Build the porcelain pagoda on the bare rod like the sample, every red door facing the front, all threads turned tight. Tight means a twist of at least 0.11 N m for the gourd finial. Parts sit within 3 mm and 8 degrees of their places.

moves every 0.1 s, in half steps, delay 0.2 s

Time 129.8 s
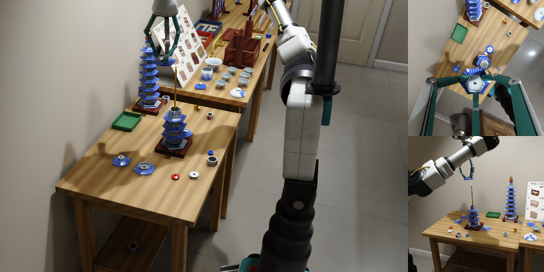C533 R479645591499600499596501471039t500474699i519510699m474515700e564590628

hold
hold
R503498497501500499500
hold
hold
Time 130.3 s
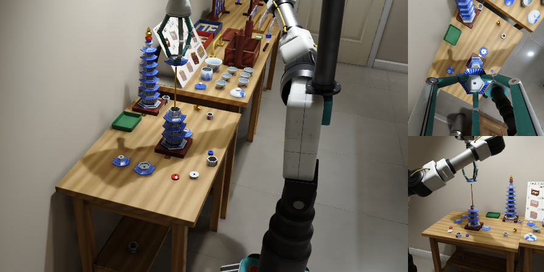C533 R486647595500600499596500472039t500473700i519510699m473514700e569593630

R502508493499502501500
R503520492
R503532492497502503500
R503542494496500501500
R501562499491500503500
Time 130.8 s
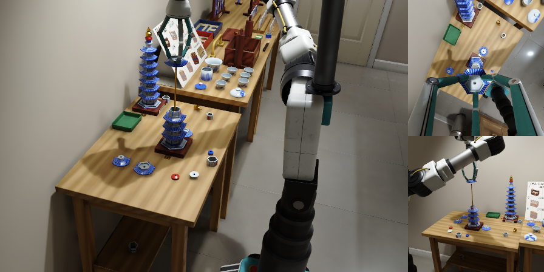C533 R486649595499600498596500471039t500473700i519510699m473514700e569594631

R501580501487500504500e525552526
R504598504483500505500e533562529
R506604506481500507500e535564528
R504610504483500505500e531566526
R503612503486500505500e526562522
